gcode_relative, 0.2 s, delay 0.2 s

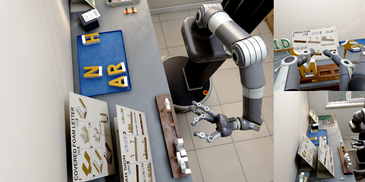R 246 565 212, 100 -4 0, -4 -99 -16, 26, tips 0 -27 175, 30 124 157, 0 23 178, -30 121 160. Base. Camera 562 663 1125, -6 -35 -94, -99 15 0

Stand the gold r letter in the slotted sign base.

G91 G1 X24.3 Y-40.5 Z13.7 A-1.8 B5.7 C-0.4 S27.1
